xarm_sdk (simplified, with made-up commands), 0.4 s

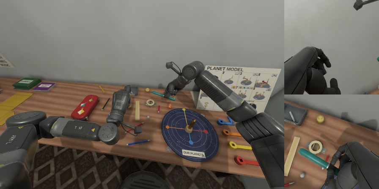R 555 -57 131, -42 40 -82, 89 0 -45, 4, tips 17 33 108, 19 59 109, 7 45 63, -10 43 56, -21 42 51. L 488 141 197, 88 -1 -47, -47 4 -88, 17, tips 17 -25 106, 17 -69 108, 6 -43 74, -10 -40 66, -21 -39 60. Head 9 38. Camera 138 14 553, 70 12 -70, 15 -99 -2
right.set_servo_cartesian([555.4, -57.1, 130.7, -150.9, -20.9, 78.8])
right.set_gripper_position(35)
right.move_thumb(17.1, 33.1, 107.6)
right.move_index(18.9, 58.7, 108.6)
right.move_middle(6.5, 45.3, 62.7)
right.move_ring(-10.0, 43.4, 56.4)
right.move_little(-21.5, 41.6, 51.3)
left.set_servo_cartesian([488.2, 140.7, 196.6, -118.3, 1.9, -91.4])
left.set_gripper_position(148)
left.move_thumb(17.3, -24.7, 106.2)
left.move_index(17.2, -69.3, 107.9)
left.move_middle(6.5, -43.4, 73.8)
left.move_ring(-9.8, -40.3, 66.1)
left.move_little(-21.5, -39.2, 59.6)
head.move(8.6, 37.7)

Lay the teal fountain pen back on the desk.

right.set_servo_cartesian([617.1, -109.2, 96.5, -165.1, -17.9, 92.7])
right.set_gripper_position(0)
right.move_thumb(21.1, 57.9, 88.8)
right.move_index(22.9, 36.5, 92.3)
right.move_middle(6.5, 45.4, 62.7)
right.move_ring(-10.1, 43.5, 56.0)
right.move_little(-21.0, 41.7, 51.4)
left.set_servo_cartesian([480.6, 168.3, 196.0, -129.7, -0.5, -80.7])
left.set_gripper_position(147)
left.move_thumb(17.3, -24.5, 106.2)
left.move_index(17.2, -69.9, 107.1)
left.move_middle(6.5, -43.6, 73.6)
left.move_ring(-9.8, -40.4, 66.2)
left.move_little(-20.9, -38.6, 59.3)
